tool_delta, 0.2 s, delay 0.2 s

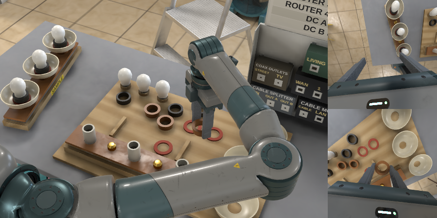R 99 919 875, 1 100 1, 38 0 -92, 53. L -590 712 1193, 0 100 0, 90 0 -43, 128. Base. Camera 1917, 0 70 72, 100 1 0

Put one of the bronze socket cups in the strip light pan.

R417570507499498500487 L500500500500500500500 B500500500
